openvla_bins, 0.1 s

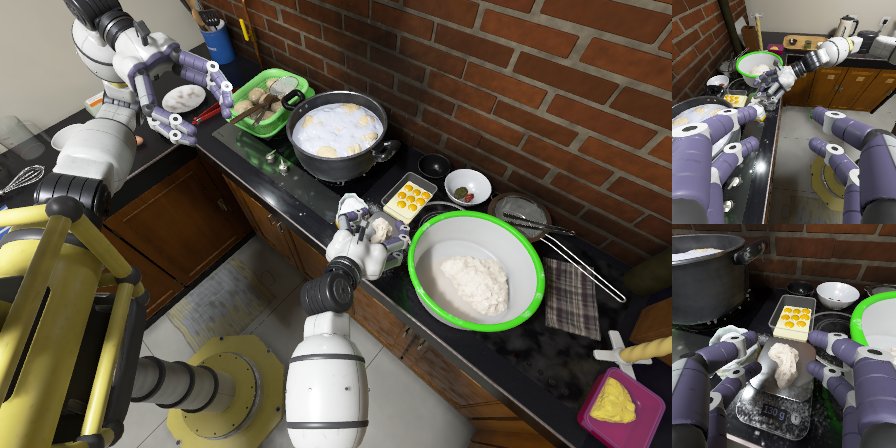R 126 12 931, 43 -41 80, 89 35 -30, 83, tips 29 -55 235, 29 53 235, -29 53 235, -29 -53 235. L -313 -255 768, 69 71 18, -61 69 -38, 90, tips 30 58 234, 29 -57 234, -29 -58 234, -29 58 234. Camera 892, -7 -53 -85

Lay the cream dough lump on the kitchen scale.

118 132 114 126 128 130 164 128 128 128 128 128 128 128 128 128 128 128 128 128 128 128 128 128 128 114 128 128 128 128 128 128 128 128 128 128 128 128
